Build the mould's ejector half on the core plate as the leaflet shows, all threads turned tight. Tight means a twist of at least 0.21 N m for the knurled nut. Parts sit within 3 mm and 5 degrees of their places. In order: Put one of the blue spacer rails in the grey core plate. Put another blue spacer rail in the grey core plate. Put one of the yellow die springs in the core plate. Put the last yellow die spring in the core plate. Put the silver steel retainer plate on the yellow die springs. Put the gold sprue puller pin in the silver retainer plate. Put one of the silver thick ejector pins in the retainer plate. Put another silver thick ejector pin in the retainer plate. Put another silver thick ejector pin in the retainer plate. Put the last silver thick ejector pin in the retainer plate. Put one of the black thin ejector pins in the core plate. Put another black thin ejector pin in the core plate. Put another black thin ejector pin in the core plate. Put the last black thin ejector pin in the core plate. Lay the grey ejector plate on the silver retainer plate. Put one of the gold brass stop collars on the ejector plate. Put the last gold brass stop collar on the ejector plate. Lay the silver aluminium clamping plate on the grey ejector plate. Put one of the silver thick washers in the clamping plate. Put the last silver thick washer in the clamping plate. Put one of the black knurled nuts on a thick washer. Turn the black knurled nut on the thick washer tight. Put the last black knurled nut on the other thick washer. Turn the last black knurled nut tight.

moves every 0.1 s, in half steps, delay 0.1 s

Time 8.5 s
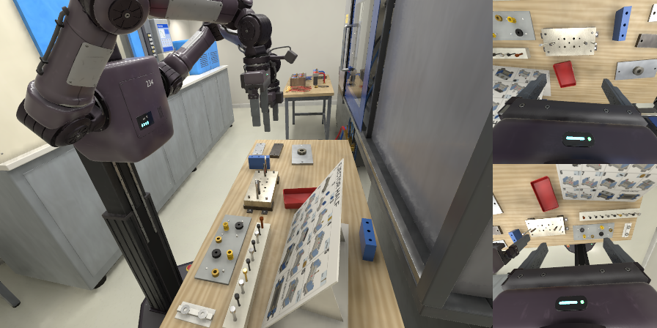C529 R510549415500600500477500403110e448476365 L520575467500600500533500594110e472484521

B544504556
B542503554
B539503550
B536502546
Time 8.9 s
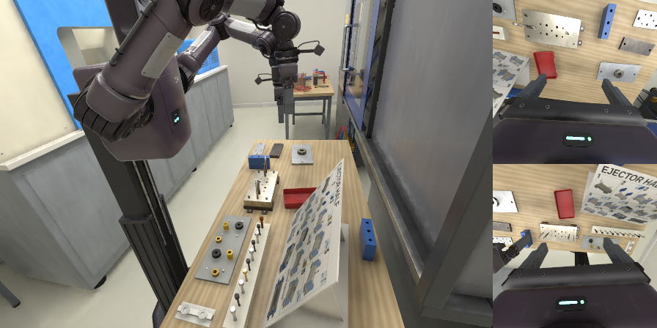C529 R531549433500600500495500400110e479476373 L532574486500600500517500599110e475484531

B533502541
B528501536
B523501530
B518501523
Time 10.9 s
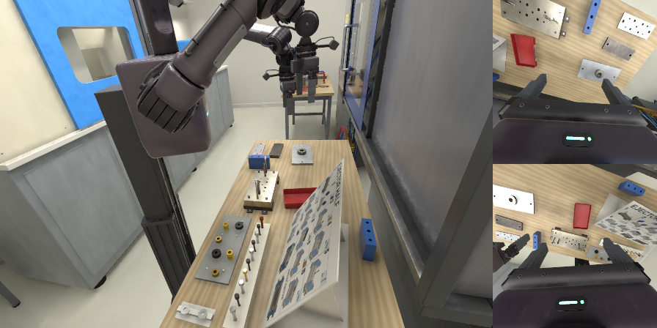C529 R547549453500600500511500401110e510475387 L540574506500600500500500600110e477484542

hold
hold
R501504486500494500460e497496498
R509512469500486500460e491488485
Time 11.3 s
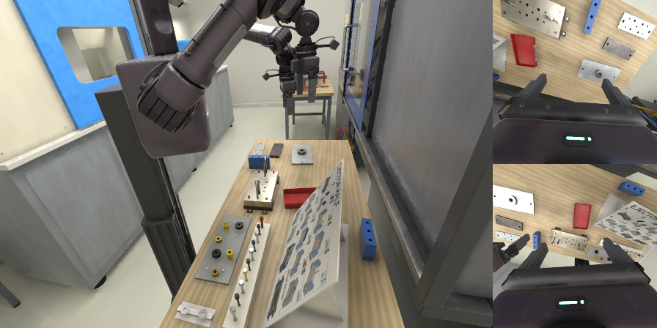C529 R547549453500600500512500401110e510475387 L540574506500600500500500600110e477484542

R521520448500478500460e492490471
R532528428500470500460e502498458
R538532417500464500460e507506452
R538536413500460500471e507508452
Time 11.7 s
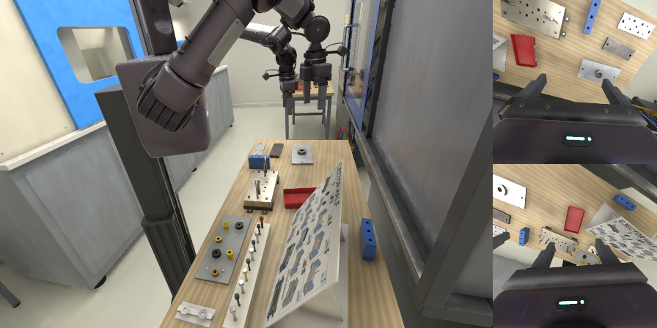C529 R553554441500600500531500405072e509473380 L540574506500600500500500600110e477484542

R538538413500460500500e504508457
R537536415501460498500e503508461
R537534415501460498500e508518461
R538536413500460500500e515528461
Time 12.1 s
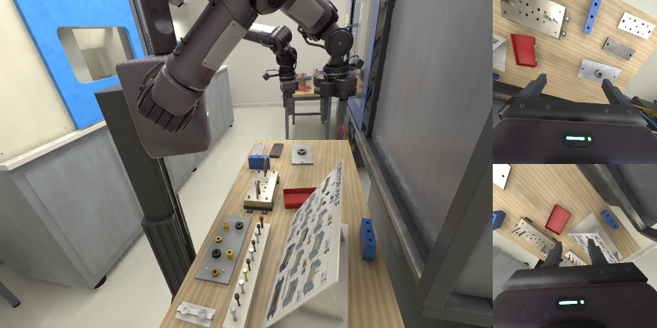C529 R562563422500600500559500419050e509475369 L540574506500600500500500600110e477484542

R540538411500460500500e517532462
R538536413498460499500e517536462
R540536414498460499500e517540465
R539534416500460500500e516538470
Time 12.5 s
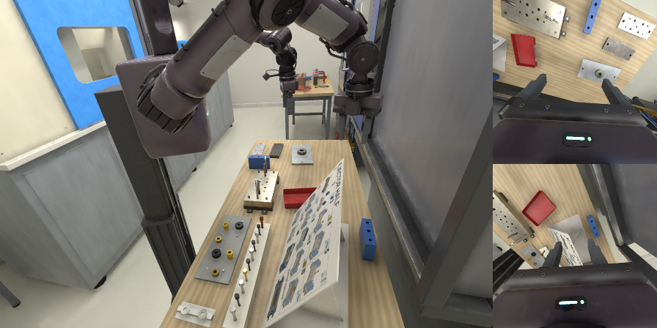C529 R571571403500600500581500441050e512481359 L540574506500600500500500600110e477484542

R535528421500462500500e513534474
R532520428500466500500e510526485
R522506446498474499500
R512496469500484497500
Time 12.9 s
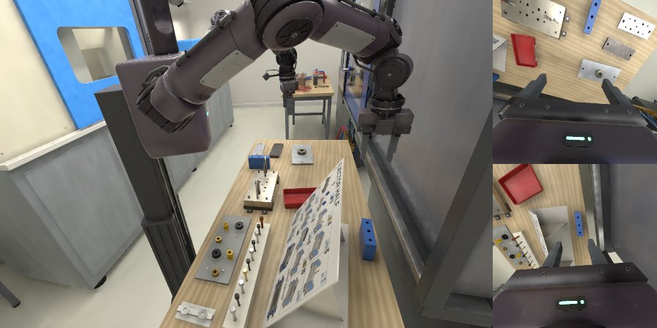C529 R580577386499600500593501465050e514488352 L540574505500600500500500600110e477484543

R504500488
R498510499500498500500e510516503
R497514500e513522503
R498512499e510518503
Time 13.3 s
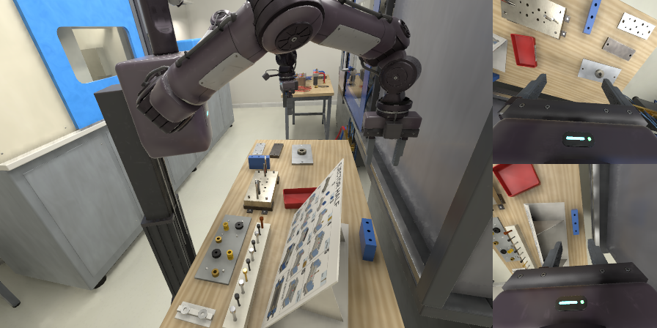C529 R581578383500600500595500470050e514489351 L539574506500600500500500600110e477484543

Re508512503
R496500499
hold
hold
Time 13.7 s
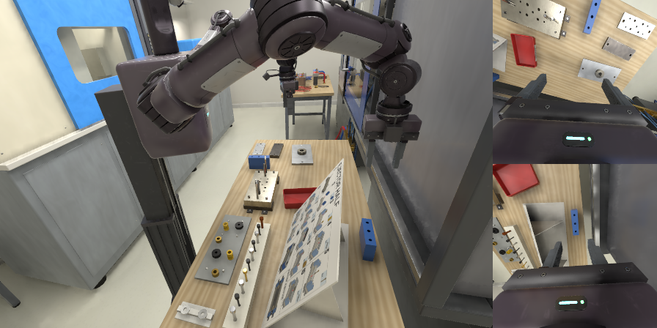C529 R581580383500600500595500470050e515491350 L540574505500600500500500600110e477484542

hold
hold
R499500502
R499500504
hold
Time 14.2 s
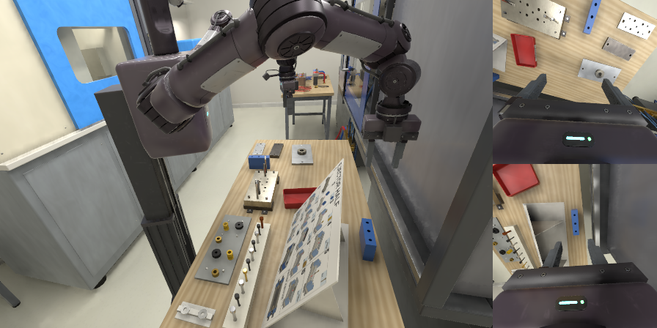C529 R581580383500600500595500469050e515492350 L540574505500600500500500600110e477484542

hold
hold
R497512500
R497526500
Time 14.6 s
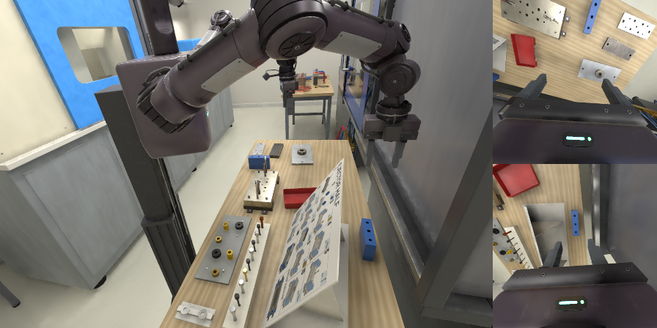C529 R581580384500600500595500469050e515492350 L540574505500600500500500600110e477484542

R497546500
R497562500e520544498
R497574500
R497578500e522556502
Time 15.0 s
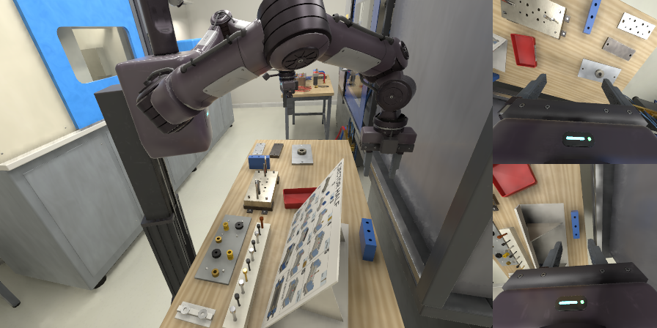C529 R581590384500600500595500470050e518497349 L540574506500600500500500600110e477484542

R496578502e519556502
R494578501e518554506
R496578502e517558508
R496578502e516560512
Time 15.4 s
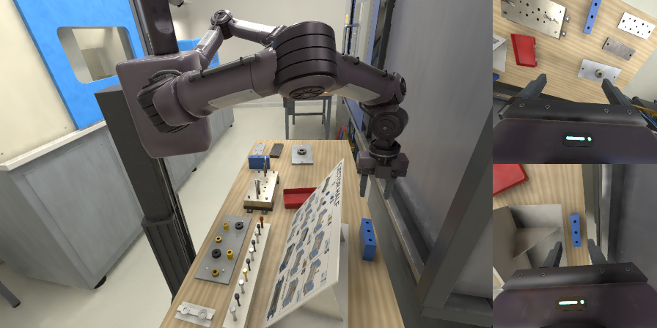C529 R581608384500600500595500469050e521509349 L540574505500600500500500600110e477484543

R496574502
R496568502
R497550500
R496532499
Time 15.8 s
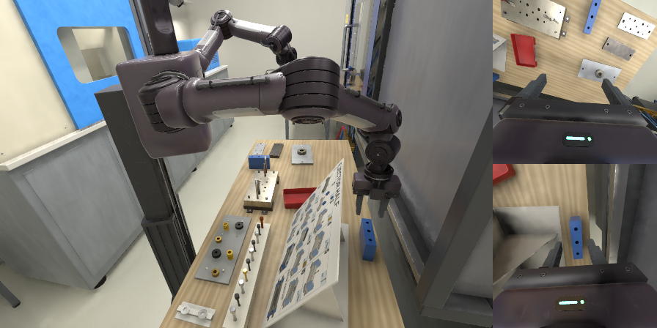C529 R581625385500600500595500470050e523520350 L540574505500600500500500600110e477484543

R497512500
hold
R497498500
hold
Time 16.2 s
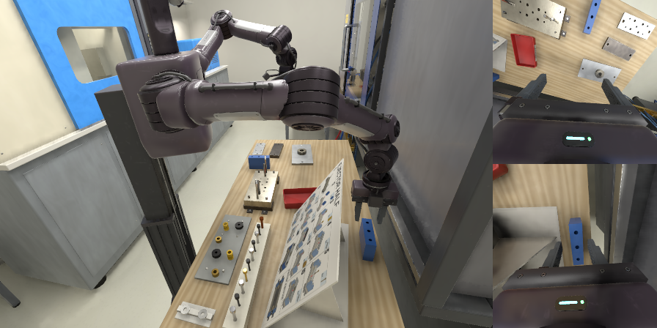C529 R581629385500600500595500469050e524522351 L540574505500600500500500600110e477484543

hold
R498506496
R499514494
R501528493
R501538493
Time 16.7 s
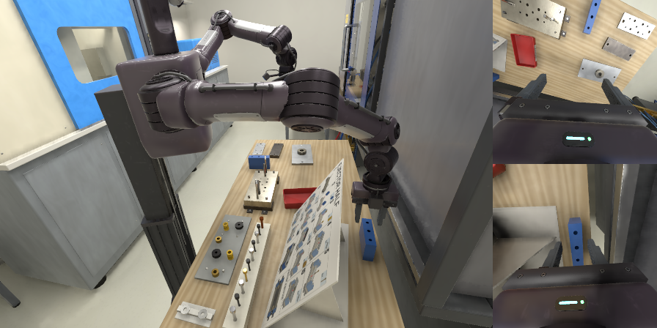C529 R581631385500600500595500469050e524524352 L540574505500600500500500600110e477484542

R498544496
R498544499
R498532499e503534515
R497518498
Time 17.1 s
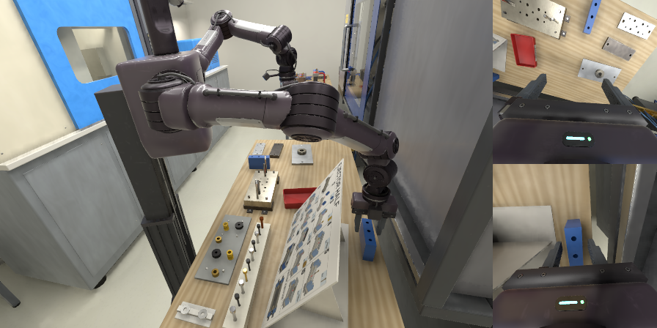C529 R581640384500600500595500469050e525530354 L540574505500600500500500600110e477484542

R496508499
hold
hold
hold
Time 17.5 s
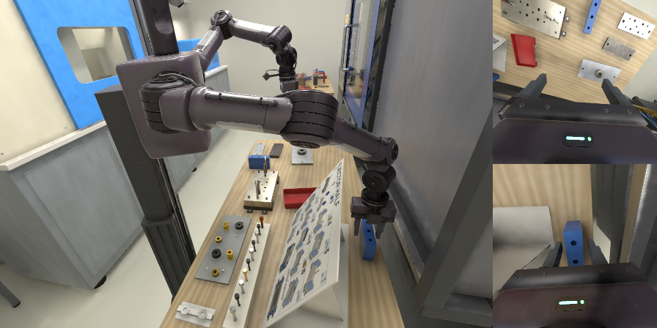C529 R581643384500600500595500470050e525532355 L540574505500600500500500600110e476484542

R498498499500500500460
R498498499500500500460
R496498499498500499460
R496498499
hold
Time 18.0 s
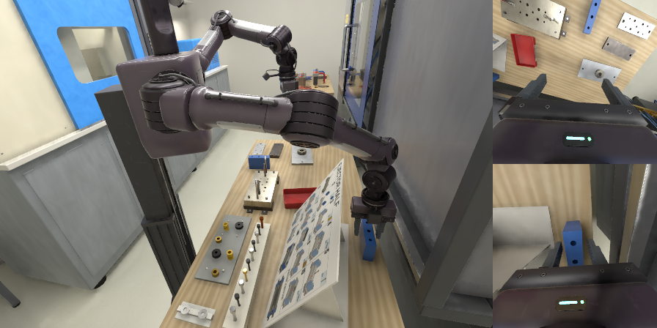C529 R581643384500600500595500470050e525532355 L540574505500600500500500600110e477484542

R498498499502500501460
hold
hold
hold
